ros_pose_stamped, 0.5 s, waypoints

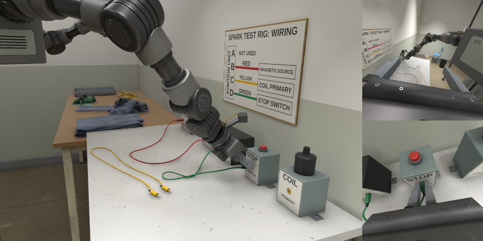R 494 -698 59, 64 -29 -71, -41 -91 0, 13. L 494 58 493, -33 -94 -9, -94 34 -5, 110. Base. Camera -163 -1102 383, 67 70 -25, 72 -69 0
right_pose: {position: {x: 0.4942, y: -0.6985, z: 0.0591}, orientation: {x: 0.904, y: -0.196, z: 0.372, w: 0.081}}
right_gripper: {position: 0.0127}
left_pose: {position: {x: 0.4941, y: 0.0577, z: 0.4934}, orientation: {x: 0.412, y: -0.614, z: 0.402, w: 0.540}}
left_gripper: {position: 0.1100}
base: {forward: 0.0000, left: 0.0000, turn_left: 0.000}

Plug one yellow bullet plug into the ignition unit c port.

right_pose: {position: {x: 0.4861, y: -0.6941, z: 0.0710}, orientation: {x: 0.903, y: -0.196, z: 0.373, w: 0.079}}
right_gripper: {position: 0.0308}
left_pose: {position: {x: 0.4936, y: 0.0584, z: 0.4936}, orientation: {x: 0.412, y: -0.614, z: 0.402, w: 0.540}}
base: {forward: -0.0001, left: 0.0000, turn_left: 0.000}
